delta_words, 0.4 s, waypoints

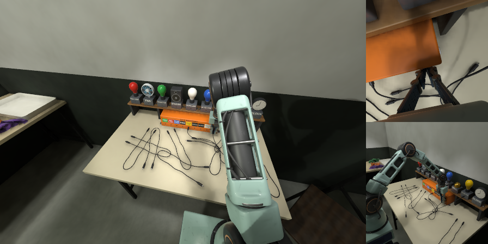R 219 650 595, 4 98 17, 98 -1 -20, 11. Base. Camera 1512, 0 68 73, 100 0 0

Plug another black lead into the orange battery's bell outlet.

R right 0 tipaway 0 open 15 B501500500
